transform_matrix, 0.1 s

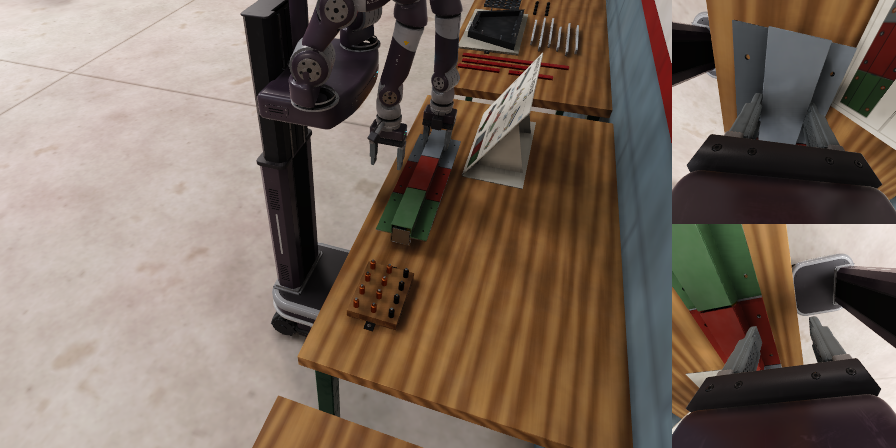R 258 -142 1023, 1 0 -100, -100 0 -1, 68. L 361 73 973, 0 0 -100, 100 0 0, 57. Base. Camera 553 -1271 1855, -28 68 -68, 93 36 -2
right matrix: 0.005 -1.000 0.006 0.258 -1.000 -0.005 0.002 -0.142 -0.002 -0.006 -1.000 1.023; gripper: 0.068
left matrix: 0.002 1.000 -0.004 0.361 1.000 -0.002 0.001 0.073 0.001 -0.004 -1.000 0.973; gripper: 0.057
base: 0.000 0.000 0.000

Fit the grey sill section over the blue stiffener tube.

left matrix: 0.002 1.000 -0.005 0.361 1.000 -0.002 0.001 0.073 0.001 -0.005 -1.000 0.974; gripper: 0.068
